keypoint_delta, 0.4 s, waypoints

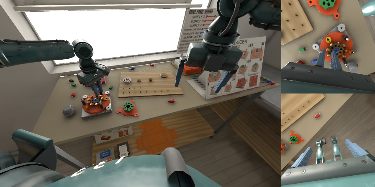R 181 207 260, 0 100 0, 97 0 -26, 110. L -213 345 386, 0 100 0, -54 0 -84, 19. Base. Camera 426, 0 68 73, 100 0 0

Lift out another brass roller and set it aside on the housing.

L501526500 B500500500
